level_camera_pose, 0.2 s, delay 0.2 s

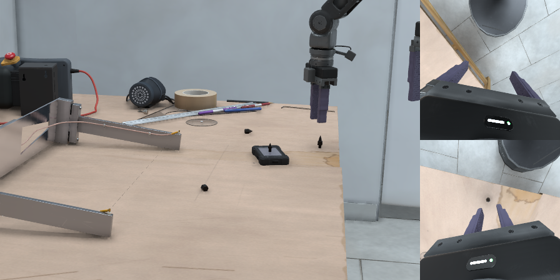R 308 425 1900, -1 100 0, 28 0 -96, 36. L 440 255 1303, 0 100 0, 58 0 -81, 110. Camera 518, 0 25 97, 100 -1 0
R577606725499600500528500404036 L610564576500600500558500419110

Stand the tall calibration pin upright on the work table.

R579614727500600500530500405036
